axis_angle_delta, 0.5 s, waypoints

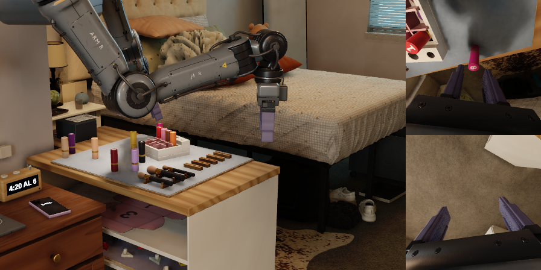R 500 7 1078, 0 0 -100, 0 100 0, 94. L 128 820 915, 31 14 -94, -41 91 0, 37. Base. Camera 423 -1424 1460, -5 96 -27, 100 5 0

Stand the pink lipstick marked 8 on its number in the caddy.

right position: 0.0 0.0 0.0
left position: 0.0 0.0 -3.7; rotation: 0.77 0.28 0.57 0.9
base: 0.0 0.0 0.0
